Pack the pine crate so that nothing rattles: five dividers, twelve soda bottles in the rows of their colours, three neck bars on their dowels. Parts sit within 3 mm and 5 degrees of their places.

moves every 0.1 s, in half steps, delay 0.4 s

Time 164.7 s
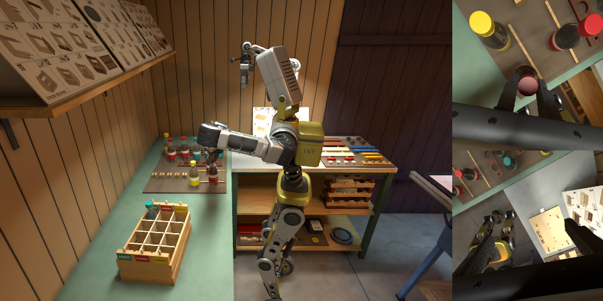C527 R528583625500600500523500597110e594557624 L481661541479596521570500571028e486591460

L470414444500484500500e529468448
L465426432500480500500e529480442
L460440420499476502500
L455454410499472502500
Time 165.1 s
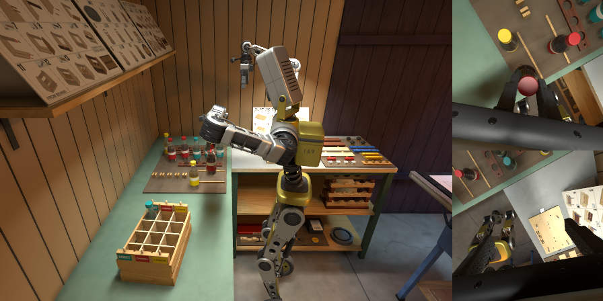C527 R528583625500600500523500597110e594557624 L478639535478596519565500576028e491582452

L453468408500472500500
L452480405500472500500
L451488403500470500500
L451492403500470500500e529516448
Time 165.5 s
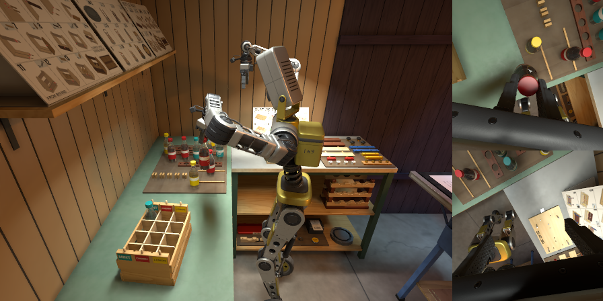C527 R528583625500600500523500597110e594557624 L470625517475596515550500586028e497580439

L451496403499470502500e530516454
L453498403499470502500e524522459
L453498403500470500500e522520465
L451500401500470500500e521516471
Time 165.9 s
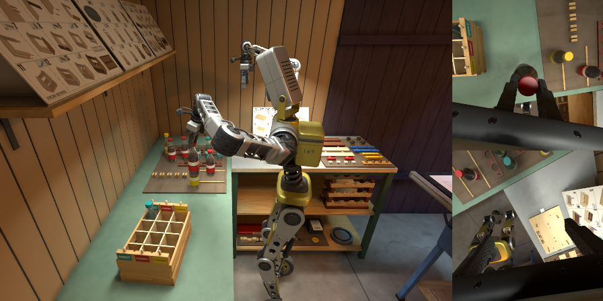C527 R528583625500600500523500597110e594557624 L457622493472596508527500596028e503584426

L453500401500470500500
L454500406500472500500
L455500408499472502500
L460498420499476502500
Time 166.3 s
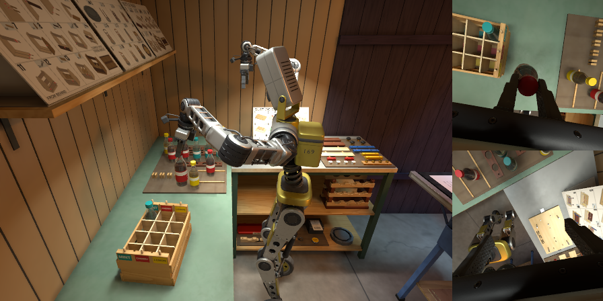C527 R528583625500600500523500597110e594557624 L448623474471596502507500600028e508588418

L471498440500482500500
L483498466498490499500
L493498488
hold
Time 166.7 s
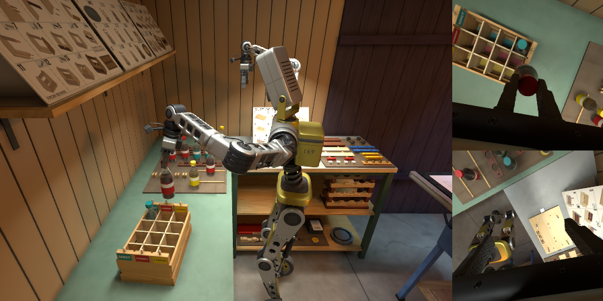C527 R528583625500600500523500597110e594557624 L438623454471596496486499599028e510591415

hold
hold
hold
hold
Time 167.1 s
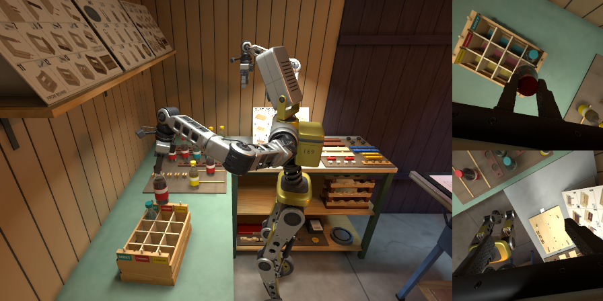C527 R528583625500600500523500597110e594557624 L436623449471596494482500598028e510592415

L501496502
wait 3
L499524502
L499550502501500502500
L500568500e508520486
L502572501
L502564501
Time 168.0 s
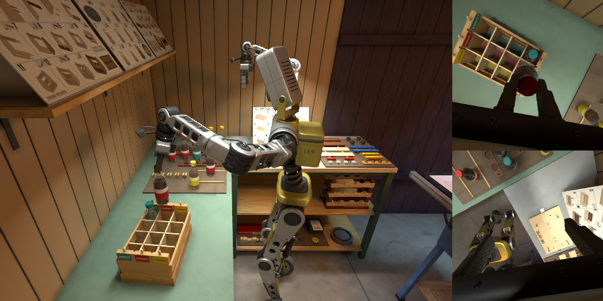C527 R528583625500600500523500597110e594557624 L436625449471595495482500598028e510592415

L502552501
L500554500
L500564500
L502574501
